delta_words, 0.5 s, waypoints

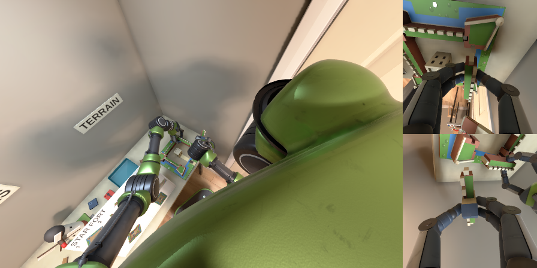R 6 744 376, -20 71 67, -94 -34 9, 19, tips 0 -18 145, 12 18 146, -12 17 146. L -149 831 423, 24 95 -18, 52 3 85, 13, tips 0 15 144, 12 -15 146, -12 -14 146. Base. Camera 1745, 0 87 49, 100 0 0

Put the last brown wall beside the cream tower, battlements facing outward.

R left 1 near 1 ccw 1 close 15t500512496i500491497m500489496 L right 2 down 14 away 3 tipaway 1 tipleft 1 close 12t500488495i500510496m500511496 B500501500
